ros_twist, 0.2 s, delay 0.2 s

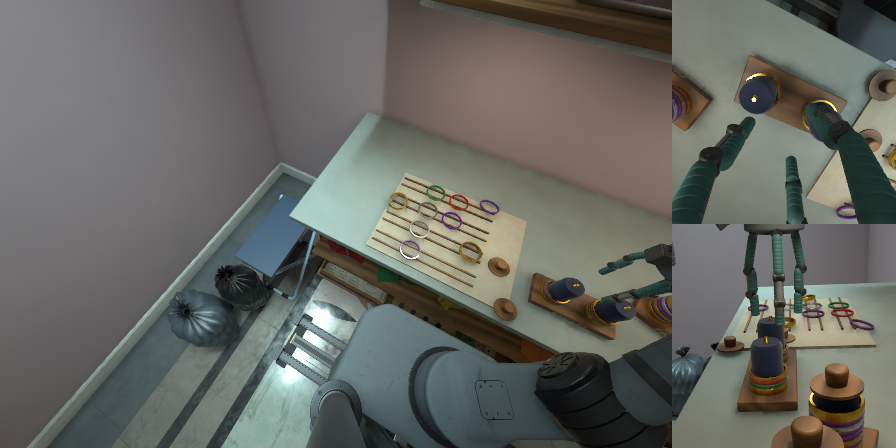R 497 -339 145, -1 -1 -100, -92 40 1, 76. Base. Camera -2 201 789, 43 24 -87, 49 -87 0

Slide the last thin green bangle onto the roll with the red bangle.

twist: {linear: {x: 0.078, y: 0.219, z: -0.011}, angular: {x: -0.01, y: 0.00, z: -0.19}}
gripper: {position: 0.076}
cmd_vel: {linear: {x: 0.000, y: 0.000}, angular: {z: 0.00}}
